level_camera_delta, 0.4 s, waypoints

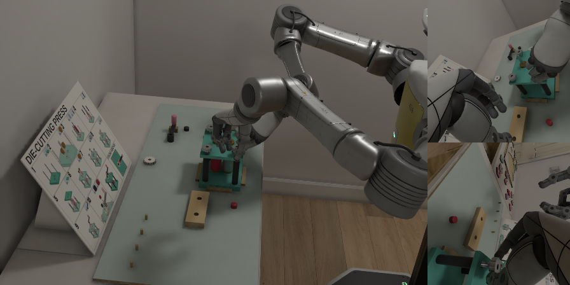R 112 809 1334, -61 74 28, -43 -2 -90, 11, tips 15 31 134, 16 68 135, 7 48 68, -11 47 60. L 82 725 1175, 0 100 0, 57 0 -82, 31, tips 15 -27 134, 26 -74 135, 7 -74 135, -11 -43 71. Base. Camera 958, 3 51 86, 100 -5 0

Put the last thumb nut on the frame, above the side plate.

R501503500500500499489t500520494i503481494m500500500r500500500 L500500500t499500500m500500500r500500500 B500500500
